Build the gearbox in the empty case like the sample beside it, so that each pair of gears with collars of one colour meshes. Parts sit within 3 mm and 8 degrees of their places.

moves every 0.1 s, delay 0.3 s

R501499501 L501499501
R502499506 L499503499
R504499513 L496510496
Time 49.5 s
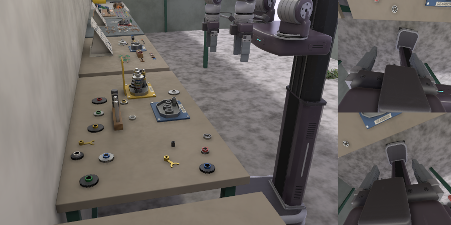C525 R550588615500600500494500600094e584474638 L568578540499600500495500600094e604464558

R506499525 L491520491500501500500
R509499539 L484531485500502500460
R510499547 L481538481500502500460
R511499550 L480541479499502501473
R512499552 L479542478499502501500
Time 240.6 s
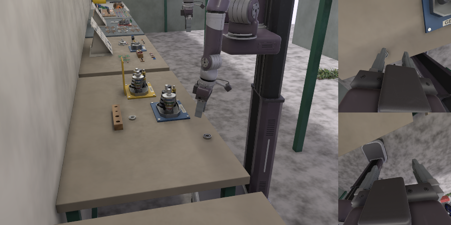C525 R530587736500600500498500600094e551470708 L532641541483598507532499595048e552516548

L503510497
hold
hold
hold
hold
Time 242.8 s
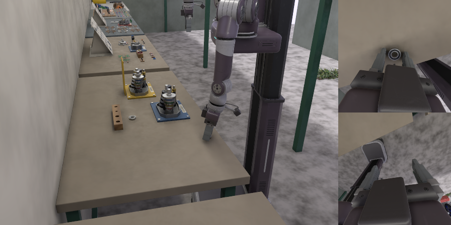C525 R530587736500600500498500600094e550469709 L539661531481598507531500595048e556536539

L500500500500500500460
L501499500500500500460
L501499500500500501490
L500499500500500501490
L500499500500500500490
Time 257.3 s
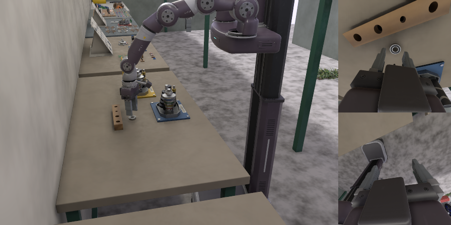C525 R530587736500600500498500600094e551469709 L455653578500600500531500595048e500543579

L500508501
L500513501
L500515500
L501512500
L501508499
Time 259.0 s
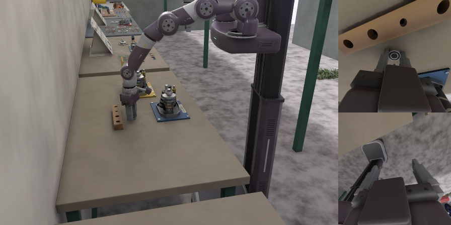C525 R530587736500600500498500600094e551469709 L454661579500600500531500595034e501552580

L518456508500506500500
L527457513500509499500
L534461516500512499500
L538465518500513499500
L540468518500514499500
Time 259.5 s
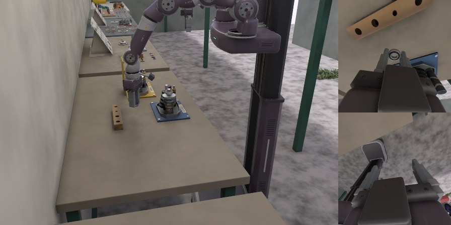C525 R530587736500600500498500600094e551469709 L459642582499600500537501593034e501532581

L541471519501515498500
L543474520501515498500
L543477520500515499500
L538486517500514499500
L530497513500511499500
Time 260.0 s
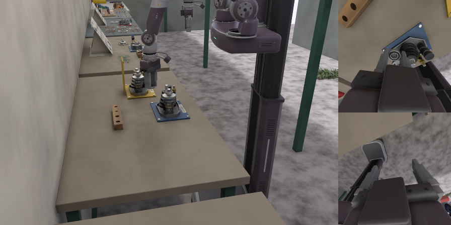C525 R530587736500600500498500600094e551469709 L480625592499600500559500580034e510507588

L519506508501506499500
L509510504501503500500
L504508500
hold
L501499499500500500500
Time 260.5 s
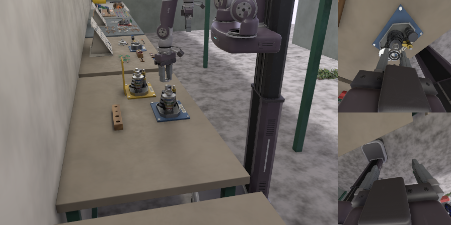C525 R530587736500600500498500600094e550469709 L495622600500600500574500568034e517498594

hold
hold
L501504501
L501508502
L501508501
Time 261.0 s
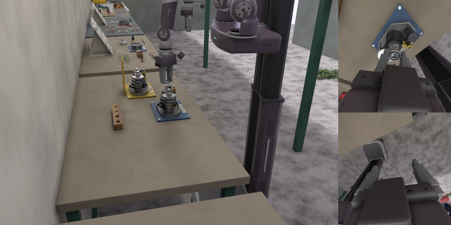C525 R530587736500600500498500600094e551469709 L496624600500600500574500567034e517500595

L500506499
L501504499
L502504499
hold
hold
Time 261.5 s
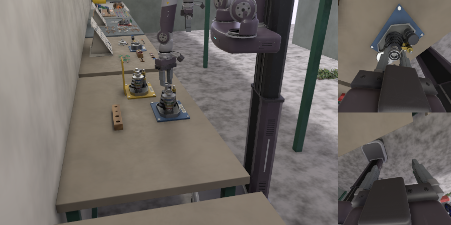C525 R530587736500600500498500600094e551469709 L495627601500600500574500567034e515503596

hold
L501499499
hold
hold
hold
L501499499500500500510
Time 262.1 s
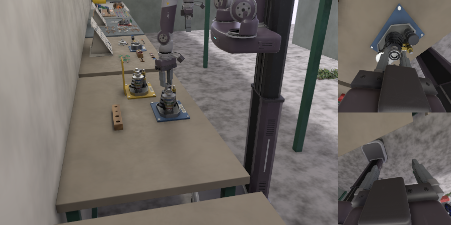C525 R530587736500600500498500600094e550469709 L495628601500600500574500567034e515504596

L501499499500500500508
hold
hold
L501498499
L501493499
L502491498
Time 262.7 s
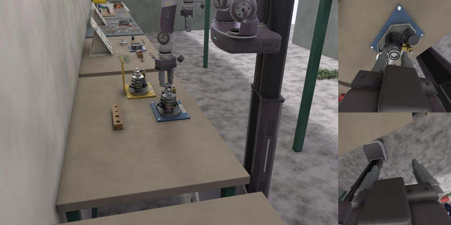C525 R530587736500600500498500600094e551469709 L495628601500600500574500567042e515504596

L502494498
L501497499
hold
L501499499
L501499499500500500479
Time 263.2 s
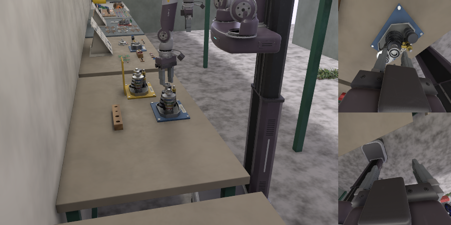C525 R530587736500600500498500600094e551469709 L496625601500600500574500567042e516501596

hold
hold
hold
hold
L501503499
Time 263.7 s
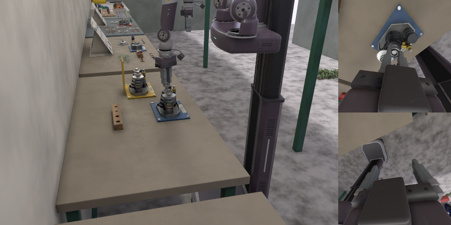C525 R530587736500600500498500600094e551469709 L496625601500600500574500567021e516501596

L501507499
L501509499
L501511499
L501513499
L501513498
L501512498
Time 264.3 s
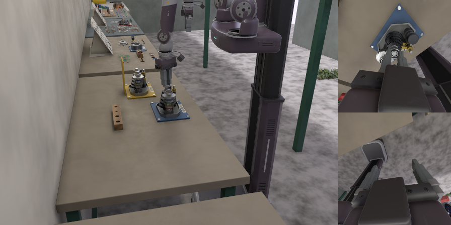C525 R530587736500600500498500600094e550469709 L495627601500600500574500567021e515503596

L502512499
L502510499
L502511499
hold
hold
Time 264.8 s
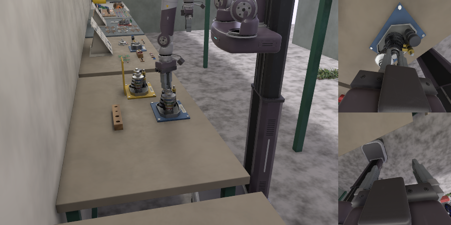C525 R530587736500600500498500600094e550469709 L495631601500600500574501567021e514506596

L502503499
L502493498
L503477496
L505463493500500500539
L512457484
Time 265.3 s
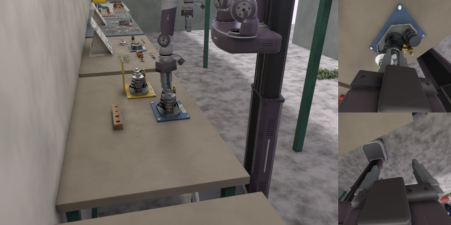C525 R530587736500600500498500600094e550469709 L496630601500600500574500567021e514506596

L517457476
L517462472
L516469473
L512482480500500499500
L508494488
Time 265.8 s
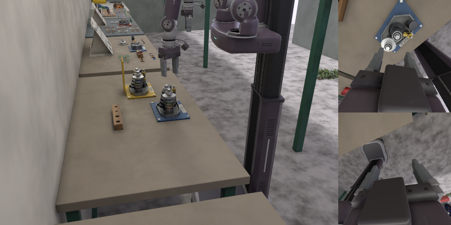C525 R530587736500600500498500600094e551469709 L500610593499600500574501567060e523490590

hold
L502500498
hold
hold
L501499499
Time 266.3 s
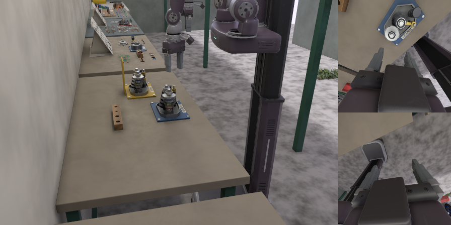C525 R530587736500600500498500600094e551469709 L505604586500600500574500567060e530482584

hold
hold
hold
hold
hold
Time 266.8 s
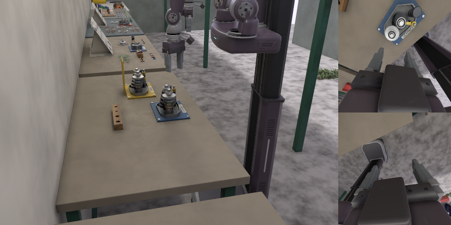C525 R530587736500600500498500600094e551469709 L505604586500600500574500567060e530482584

hold
hold
hold
hold
hold
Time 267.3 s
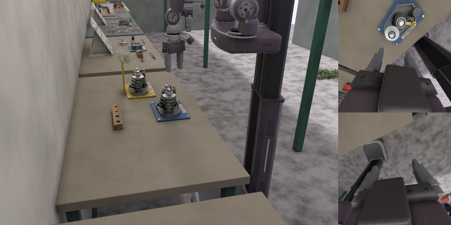C525 R530587736500600500498500600094e551469709 L505604586500600500574500567060e530482584

done
